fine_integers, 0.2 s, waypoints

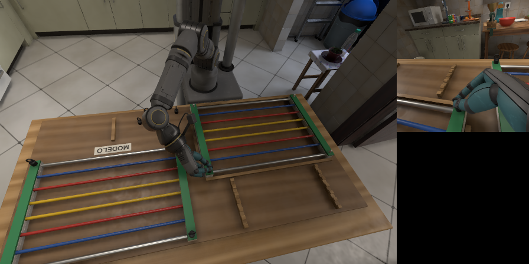R 593 -107 63, 1 76 -64, 98 -12 -12, 0, tips 12 33 105, 14 42 105, 5 37 58. Base. Camera 831 -222 612, -55 16 -82, 19 98 6
59258,-10713,6337,-18331,-15250,-7255,0,1196,3345,10462,1412,4213,10505,505,3654,5768,0,0,0

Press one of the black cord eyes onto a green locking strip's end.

59284,-10744,6054,-18329,-15249,-7260,17,1189,3244,10463,1409,4329,10513,502,3654,5810,18,1,0
